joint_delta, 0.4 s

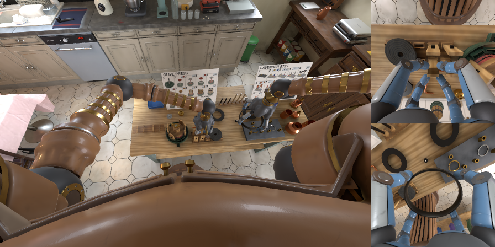R joints 80 105 -131 129 74 -49 -146, 421 -463 1022, 0 0 -100, -96 -27 0, 140, tips 0 -79 179, 79 0 179, 0 80 179, -80 0 179. L joints 4 67 -111 100 62 -75 59, 432 -161 899, 0 0 -100, -71 71 0, 34, tips 0 27 179, 27 0 179, 0 -27 179, -26 0 178. Torso joints 520. Base. Camera 97 -11 1742, 42 -4 -91, -11 -99 0

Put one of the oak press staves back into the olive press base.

R500501501501501500500485t499518499i466503496m498463496r538503495 L500500500501499500501489t500493500i495500500m500506500r504500500 B500500500
